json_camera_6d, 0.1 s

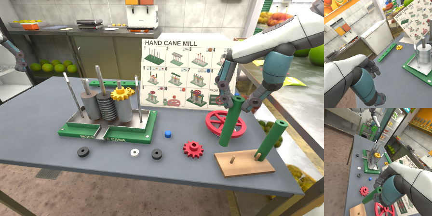R 170 -15 314, 0 81 59, -77 -37 52, 14, tips 22 41 153, 34 74 154, 8 77 155. L -534 -128 485, 0 80 60, -38 55 -74, 62, tips 21 -17 153, 34 -99 155, 9 -99 154. Base. Head 8 36. Camera 396, 0 -81 -59
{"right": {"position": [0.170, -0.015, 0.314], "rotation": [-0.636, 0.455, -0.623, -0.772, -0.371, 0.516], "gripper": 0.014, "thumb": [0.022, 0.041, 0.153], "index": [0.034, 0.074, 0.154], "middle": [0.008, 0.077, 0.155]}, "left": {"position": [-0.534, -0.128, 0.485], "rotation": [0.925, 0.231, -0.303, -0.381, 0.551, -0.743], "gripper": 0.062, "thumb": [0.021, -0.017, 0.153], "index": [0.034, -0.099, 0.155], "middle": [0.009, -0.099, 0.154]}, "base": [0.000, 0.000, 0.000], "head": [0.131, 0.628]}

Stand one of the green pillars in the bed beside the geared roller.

{"right": {"position": [0.132, -0.050, 0.318], "rotation": [-0.740, 0.398, -0.543, -0.673, -0.432, 0.600], "gripper": 0.000, "thumb": [0.025, 0.068, 0.143], "index": [0.032, 0.061, 0.149], "middle": [0.008, 0.062, 0.148]}, "left": {"position": [-0.535, -0.127, 0.486], "rotation": [0.925, 0.229, -0.304, -0.381, 0.551, -0.743], "gripper": 0.062, "thumb": [0.021, -0.017, 0.153], "index": [0.034, -0.099, 0.154], "middle": [0.009, -0.100, 0.154]}, "base": [0.000, 0.000, 0.000], "head": [0.134, 0.628]}
